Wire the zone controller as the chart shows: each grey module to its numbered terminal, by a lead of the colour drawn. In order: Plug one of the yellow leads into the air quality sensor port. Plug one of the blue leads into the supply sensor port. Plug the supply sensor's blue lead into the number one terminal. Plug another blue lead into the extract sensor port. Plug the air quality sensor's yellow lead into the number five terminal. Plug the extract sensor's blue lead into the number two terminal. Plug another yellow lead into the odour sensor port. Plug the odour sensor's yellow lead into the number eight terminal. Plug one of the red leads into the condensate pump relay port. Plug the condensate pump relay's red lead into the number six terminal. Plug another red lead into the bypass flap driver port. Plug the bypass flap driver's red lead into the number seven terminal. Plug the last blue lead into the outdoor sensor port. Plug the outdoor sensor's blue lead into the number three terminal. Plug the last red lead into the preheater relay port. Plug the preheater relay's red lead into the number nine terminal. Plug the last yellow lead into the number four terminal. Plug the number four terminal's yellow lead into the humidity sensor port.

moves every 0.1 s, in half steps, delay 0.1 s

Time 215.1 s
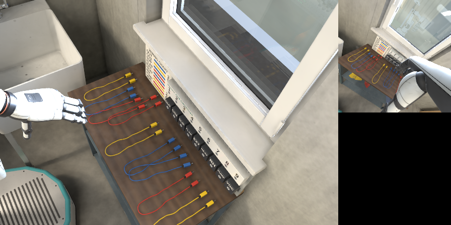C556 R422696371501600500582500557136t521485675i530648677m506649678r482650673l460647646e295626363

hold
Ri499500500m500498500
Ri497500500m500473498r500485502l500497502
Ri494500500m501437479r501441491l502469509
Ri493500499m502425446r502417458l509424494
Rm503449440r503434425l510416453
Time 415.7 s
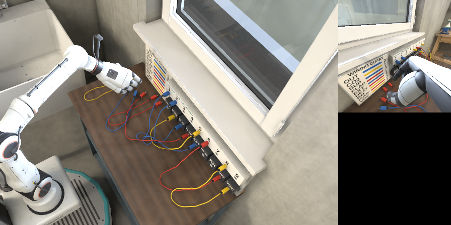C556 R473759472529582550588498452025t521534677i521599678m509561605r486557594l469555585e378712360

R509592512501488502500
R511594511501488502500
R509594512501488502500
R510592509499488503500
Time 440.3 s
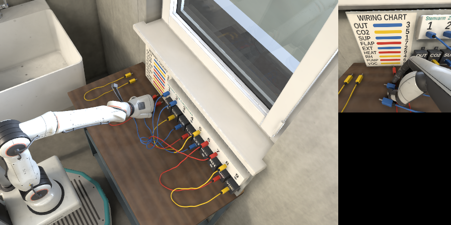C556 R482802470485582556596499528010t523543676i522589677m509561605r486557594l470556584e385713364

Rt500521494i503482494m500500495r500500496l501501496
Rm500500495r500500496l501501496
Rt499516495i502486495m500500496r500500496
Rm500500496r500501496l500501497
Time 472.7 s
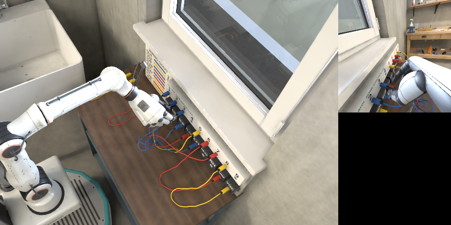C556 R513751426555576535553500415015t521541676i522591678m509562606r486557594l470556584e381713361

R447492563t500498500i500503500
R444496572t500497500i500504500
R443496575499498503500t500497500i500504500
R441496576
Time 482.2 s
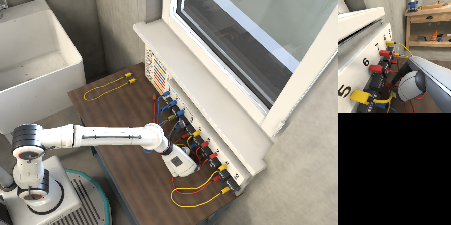C556 R548788387545577546551520416001t522551676i523582678m510564588r486562579l469559572e400715362

R501500502
R504500505
R504500505
R503500503
R503500503
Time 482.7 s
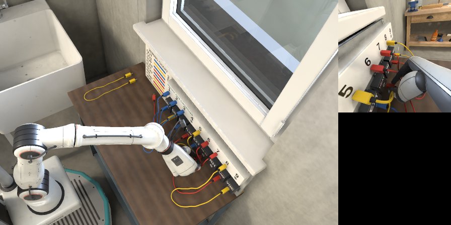C556 R549788388545577546551520416001t522551676i523582678m510564588r486562579l469559572e401716363

R503500503t501511497i502489497
R503500503t501514496i502487496
R504500505t501516495i503484495
R505500507t501518494i503482493
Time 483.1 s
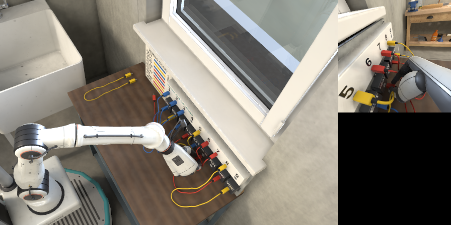C556 R550788388545577546551520416000t522551676i523582678m510564588r486562579l469559572e401716363

R505500507t502520493i504480492
Rt502521493i504479492
R503500503
hold
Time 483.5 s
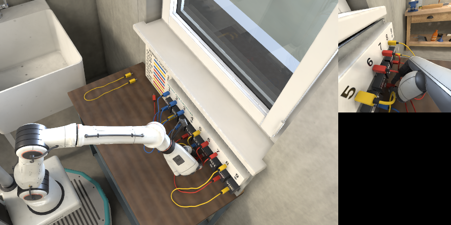C556 R550788388545577545550520416000t522552676i524582678m510564588r486562579l469559572e402716363

R501500504
hold
hold
R501500502t501519494i502481493
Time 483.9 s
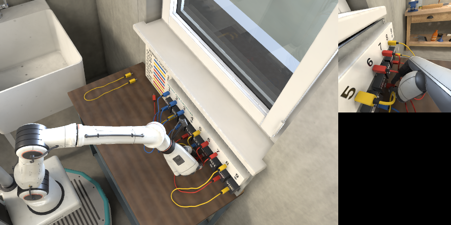C556 R550788388545577545550520416000t522552676i524582678m510564588r486562579l469559572e402716363

R498500501t501517494i502482494
Rt501512496i501488496m500498504r500499502l501499502
Rt500501499i500498499m500495507r500497508l501497507
Rt500494500i499506500m499500510r500495510l501498508
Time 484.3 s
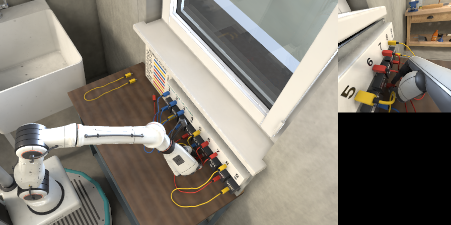C556 R550788388545577546551520416000t522551676i522582678m510561592r486560583l469558575e402716363

Rt499493500i499507500m499500512r500498510l501498509
Rt499493501i499507501r500499507
Rt500497501r500500503
R492502495502498499500m500501502r500500501l500500501
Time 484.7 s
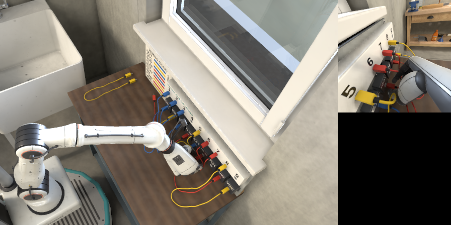C556 R550788389545577546551520416011t521543677i522590678m509561604r486557593l470556584e402716363

R483506489503498497500t500501500
R480508486
R482508487503500497500t500501500
R489506493
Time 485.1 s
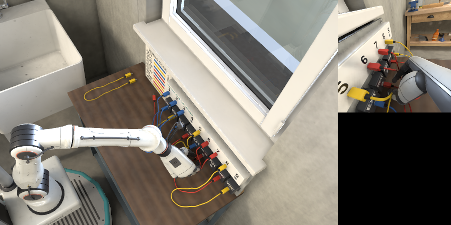C556 R547789386547575547552520417011t521544677i522590678m509562605r486557593l470556584e397715362

hold
Ri499500500
Rt500503500i500496500
R499500498t500506500i500494500
Ri501493500
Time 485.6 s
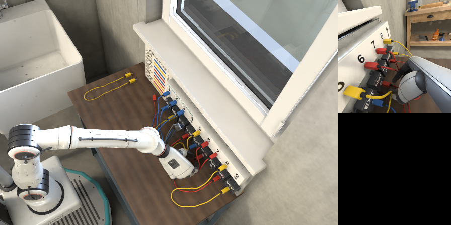C556 R546790386547575547552520417007t521546677i522587679m509562605r486557593l470556584e397715362

Rt500505500i501494500
Rt500505500i501494500
Rt500505500i501494500
Rt500506500i500494500
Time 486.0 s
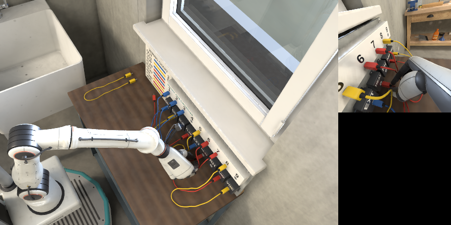C556 R546790386547575547552520417000t521553677i523578679m509562605r486557593l470556584e397715362

Rt500502499i500497499
Rt501508497i501491497m500500499r500500499l501500499
Rt501514496i502486496m500499495r500500496l501500496
R501498502t501518495i502487495
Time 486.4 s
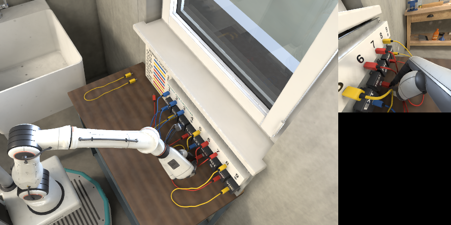C556 R546790386547575547552520417000t521552677i523574678m509562604r486557593l470556584e397715362

R505496507m500500495r500500496l501501496
R511494511m500500495r500500496l501501496
R514494514r500501496
R515496516i503484495m500500496r500501496l500501497
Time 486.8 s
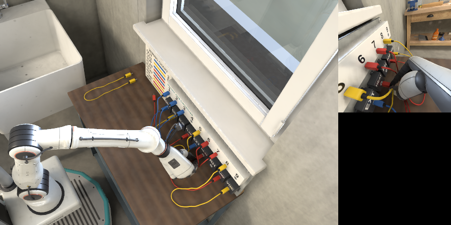C556 R547789387546575547552520417000t519555677i523577679m509562597r486557587l470557578e398715362

R512498515m500500496r500501496l500501497
R506498511
R501494502m500501496r499501497l500501497
R496494495
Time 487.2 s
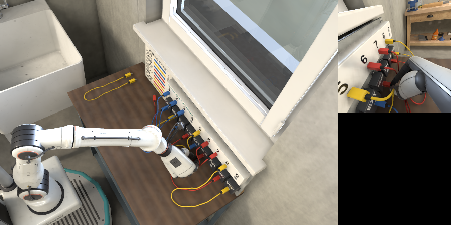C556 R548789387546575547551520417000t519556677i523578680m509562593r486558583l470558575e399715362

R495494493t503514496m500501497r499502498l500501498
hold
hold
Rm500501500r500502499
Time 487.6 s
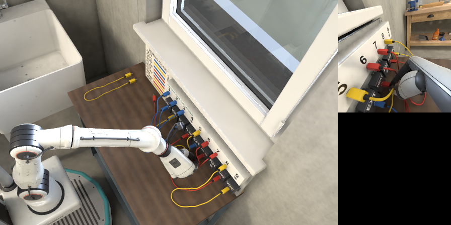C556 R547789387547575547552520417000t520556677i524577680m509563589r486560580l469559572e398715362

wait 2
Rt502512496i502486495m500500501r500500501l500500501
Rt501504498i500496498m500498507r500498506l501498505
R497496499t501494499i498509500m500497511r500496512l501497509
Rt501491499i499509499m500499507r500498507l501498506
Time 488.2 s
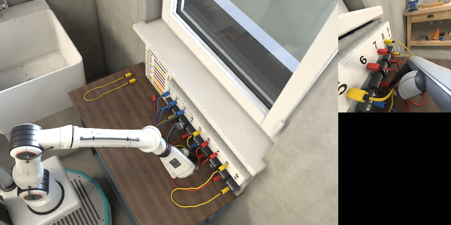C556 R547789387547575547552520417000t521553676i523581679m509561598r486558589l469556579e398715362

Rt501491500i499510499m500500503
Rt500495501m500500503r500500503l500500502
Rm500500503r500500503
Ri499503500m500500503r500500503l500500502
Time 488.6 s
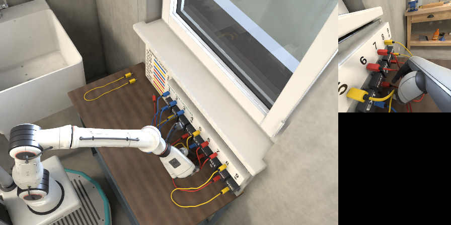C556 R547788387547575547552520417008t521546677i522588678m509562602r486558592l469556582e398715362

Rt500501500i499502500m500500503r500499502l501500502
Ri499501500m500500503l501500502
Rr500500501
Ri500499500
hold
R493490494t500496500i499503500
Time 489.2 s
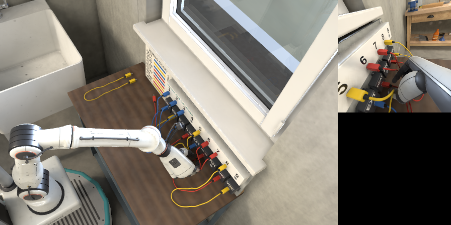C556 R547789387547575547552520417007t521547677i522588678m509562605r486557594l470556584e398715362

R483470483i499504500l500499501
R476450477500498500500t500494500i499507500
R475436479500496500500t501495499i499506500
R481424488497492499500t501493499i499507500
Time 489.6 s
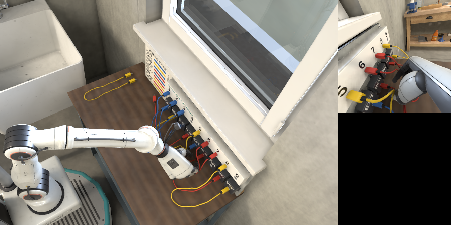C556 R543782383546575548553520417015t521541677i521593678m509562606r486557594l469555585e391714360

R483412496497488499500i500506501
R484406502497488499500t501493500i500506500
R483404506496486500500
R478416515495486498500t500495501i500503500
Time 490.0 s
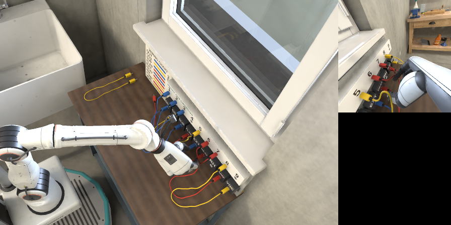C556 R539763383544575549559518421026t522534676i521600678m509562606r486557594l469555585e386713359

R472434528497486497500t500500501i500499500
R464456546497486499500t499502500i500497500
R457474561497486499500
R451490574497486499500
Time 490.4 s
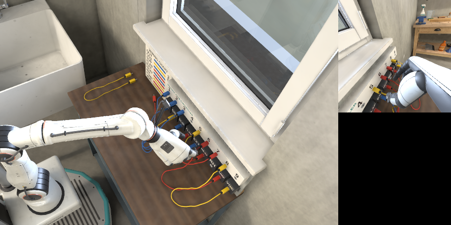C556 R533750390539576551567514427027t521533677i521600678m509562605r486557594l469555585e381713359

R447496580497488499500t500501500
R447498580497486499500
R447498580497486499500
R449500579497486499500
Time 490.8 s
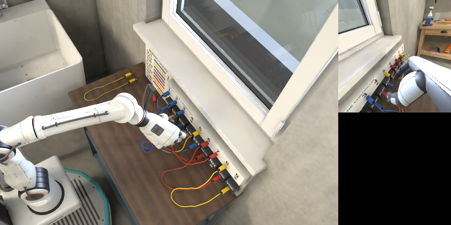C556 R520750410535577553575511434025t521534676i521599678m509562605r486557594l469555585e375712357

R447500580497486499500
R447500580497486499500
R447498580497486499500
R447498580497484499500
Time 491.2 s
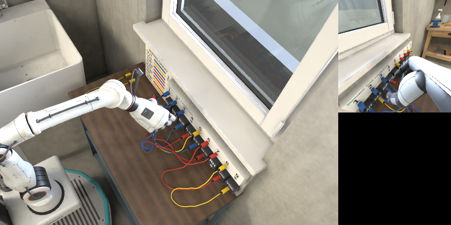C556 R510750426532578553580508440025t521534676i521599678m509562605r486557594l469555585e373713355

R449500579498484501500
R447500580498486501500
R449498579497486499500
R450502578497486499500
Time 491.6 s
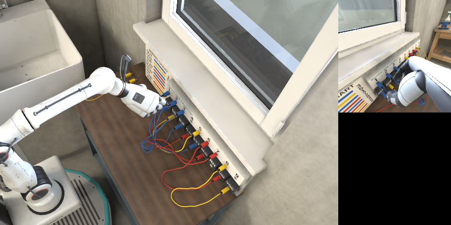C556 R497750446527580554586505449025t521534676i521599678m509562605r486557594l469555585e374713355

R457512572499486498500
R468530561500484500500
R482548548498484501500
R496566536497486499500
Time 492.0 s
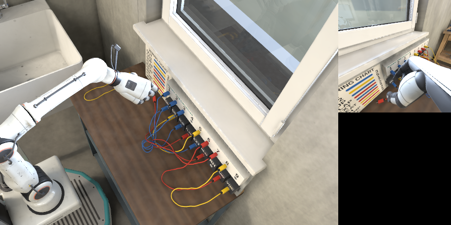C556 R490754459523581555590503457025t521534676i521599678m509562605r486557594l469555585e377712357

R507582525497486499500
R515592518497486499500
R516594515499488498500
R515592516499488498500
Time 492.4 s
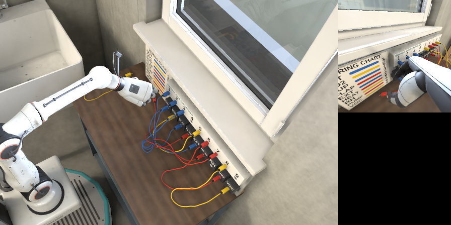C556 R492773465518582554594501467025t521534676i521599678m509562605r486557594l469555585e380713361

R516592515499488498500
R512574510499492498500
R507534502499496498500
hold
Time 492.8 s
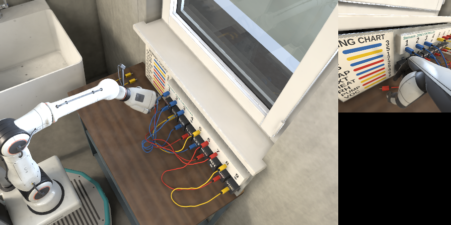C556 R494790469515583554597500474025t521534676i521599678m509562605r486557594l469555585e384713365

R500496496
hold
hold
hold
R510514509t500501500i500499500
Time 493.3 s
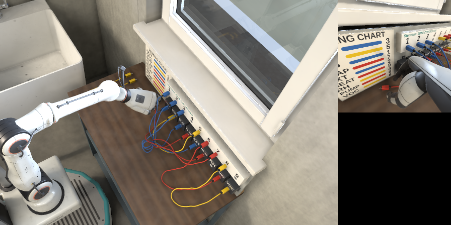C556 R495790469515583554597499474025t521534676i521599678m509562605r486557594l469555585e384713365

R520530518t501507499i501493499m500500497r500500497l501501498
R521538522t500501500i500499500m499500500r500500499l501500500
R518532519t500506499i500494499m499500499r500500498l500500498
R511526513t499499501i499500501m500500502r500500501l500500501
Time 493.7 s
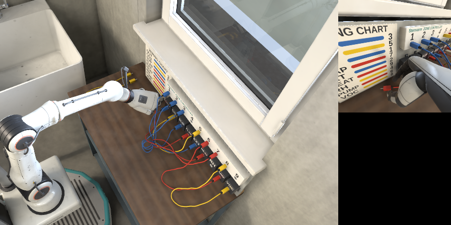C556 R499797473515583554597499475019t522538676i522596678m509561604r486557593l470555584e390714371

R505522509t500502500i500498500m500500501
R500520506t501509498i501491498m500501498r500500498l501501498
R500518504t500502500i500498500m500501501r500500501l501500500
R501510502t500506499i500493499m500500499r500500499l500500499
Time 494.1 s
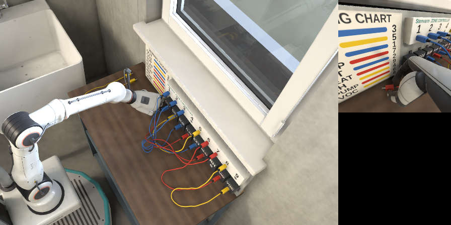C556 R500802475515583554597499475010t523545675i522590677m509562603r486557592l470556583e392715374

Rt500512497i501487496m500500495r500500496l500500497
Rt500506499i501492498m500500495r500500496l501501496
Rt499504500m500500495r500500496l501501496
Rt499510498i501491498m500500496r500500496l501501497
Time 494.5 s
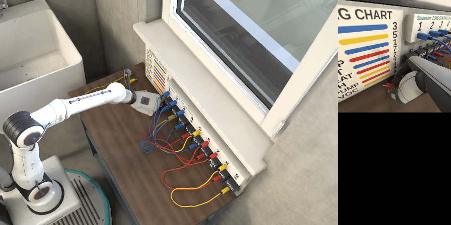C556 R500802475515582555597499475002t523550675i523584676m509562599r486557588l470557579e392715374

Rt500514496i502486496m500500496r500501496l500501497
Rt500516495i502485495m500500496r500501496l500501497
Rt500516495i502485495m500500496r499501496l500501497
Rm500500496r499501496l500501497
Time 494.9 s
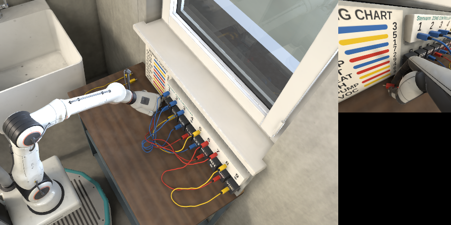C556 R500802475515582555597499475000t524550675i523582676m509562594r486558584l470558576e392715374

Rt500517495m500501497l500501497
R497500497500504500500i503485495m500501497r500502498
R477486485500514500500
R460466472500524500500
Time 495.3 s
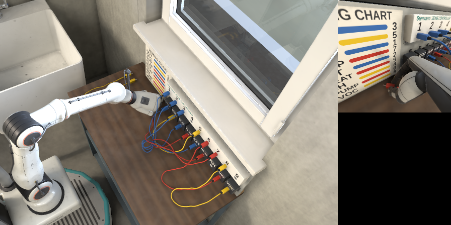C556 R499802475516583554596500472000t524551675i523582676m509563590r486559580l469559572e391715373

R453446466500530500500t500517494i502483494m500501500r499502499
R459440466498532501500
R471428468498530501500
R482416468498530501500
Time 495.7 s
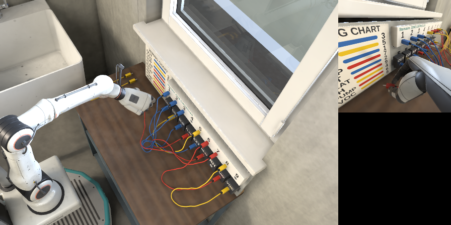C556 R491791468528582550587499452000t523551675i523582676m510564589r485561579l469559572e384713367

R487408466499530503500
R492406467499528503500
R494404466498528501500
R492406469498530501500
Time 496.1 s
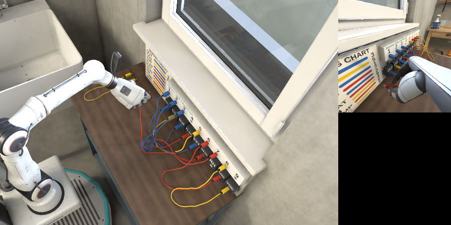C556 R488768459539582541573500432000t523551675i523582676m510564589r485561579l469559572e382713365

R497414465501530502500
R508426459501528502500
R526446445498518501500
R541470433
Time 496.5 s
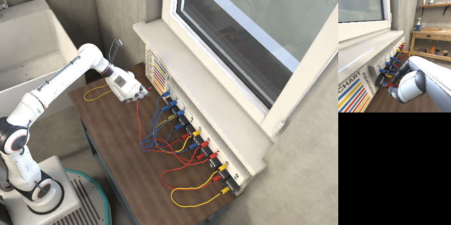C556 R490753450545583533559500419000t523551675i523582676m510564589r485561579l469559572e383713366

R552488423500502500500
R558494416
R559496418
R559496418499502498500
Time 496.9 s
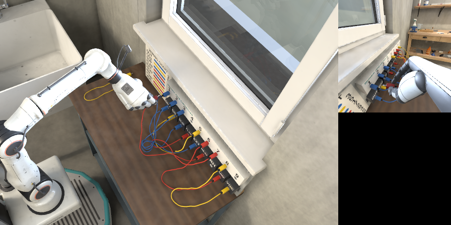C556 R501751435545583533559501419000t523551675i523582676m510564589r485561579l469559572e380713361

R558496416
R558496416
R559496418500504500500
R559496418
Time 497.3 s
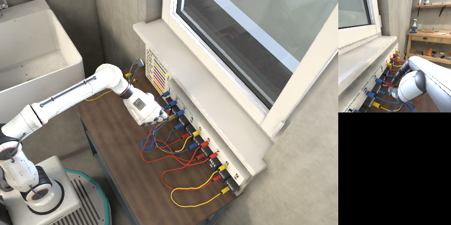C556 R513751417545583533558501419000t523551675i523582676m510564589r485561579l469559572e380712359

R559496418
R559496418
R559496418499504496500
R559496418
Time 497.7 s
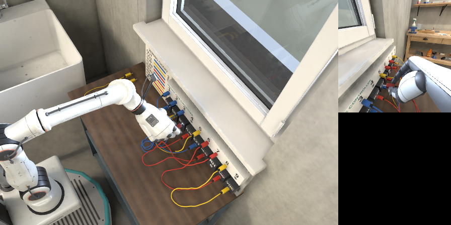C556 R526750399545583533557501418000t523551675i523582676m510564589r485561579l469559572e382713360

R560498420
R559498418
R559496418
R559494418499504498500
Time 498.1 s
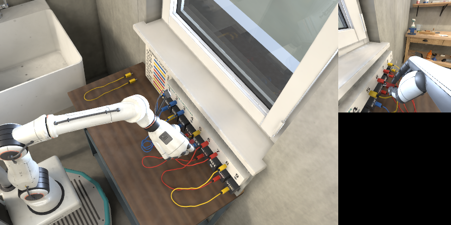C556 R538750382546583532557500418000t523551675i523582676m510564589r485561579l469559572e389713360

R560496420
R559496418
R559496418
R558498421
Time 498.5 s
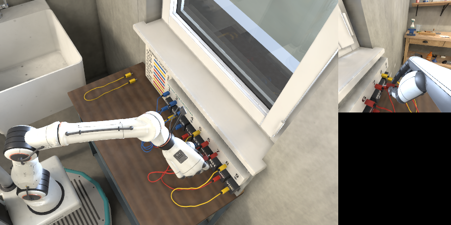C556 R551750364546583532556500417000t523551675i523582676m510564589r485561579l469559572e400715359

R557504423499504498500
R554512428
R546530453499506496500
R538546475499510496500
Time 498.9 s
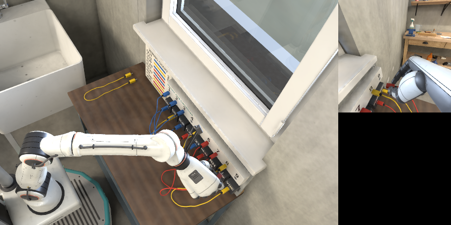C556 R563752348546583531554501416000t523551675i523582676m510564589r485561579l469559572e411719357

R532534501
R529512515
R518498514
Rt500511497i502488496
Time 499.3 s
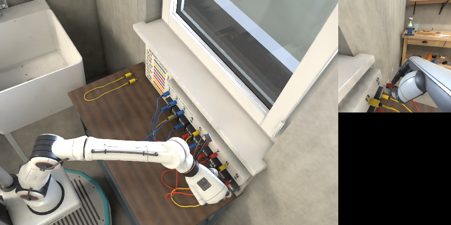C556 R570758348548583529551500414000t523551675i523582676m510564589r485561579l469559572e417722357

Rt500508498i502490498m500500499
Rt499505499i501494499
hold
Rt500508498i501492498m500500501
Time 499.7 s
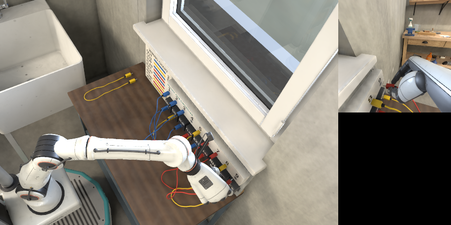C556 R571758348549583528551499414002t523550676i523582677m510564588r485561579l469559572e417722357

hold
hold
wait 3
R496496501
hold
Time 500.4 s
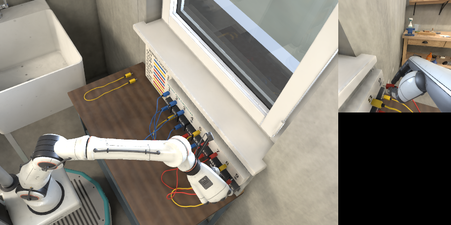C556 R571758348549583528551499414002t523550676i523582678m510564589r485561579l469559572e417722357

hold
hold
R501498502500506500500
R504496505500510500500
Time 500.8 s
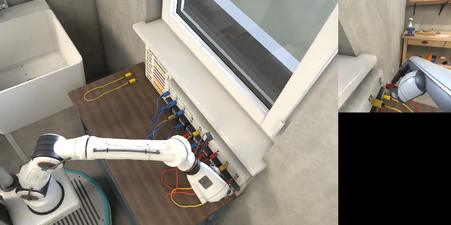C556 R571758349549583527549500413002t523550676i523582678m510564589r485561579l469559572e417722357

R505494507498512501500t500509498i501490497
R504494505498512501500t501512497i502488496
R503498503t501514496i502486495
R501498502500502500500t501516495i503484494
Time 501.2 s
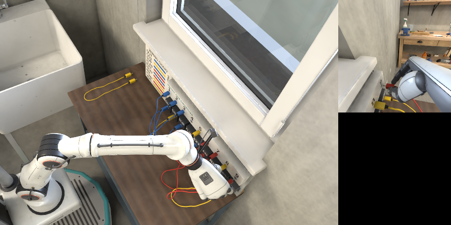C556 R572757349551583523543499410001t523551676i523582677m510564589r485561579l469559572e420723359

R498498501t500514495i502486495
Rt500508498i501492498
hold
hold
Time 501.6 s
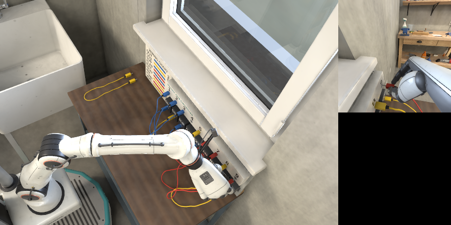C556 R572757349551583523543499410002t523550676i523582678m510564589r485561579l469559572e420723359

hold
R496498501
R495498504
R498496505
R501498504
R503498503
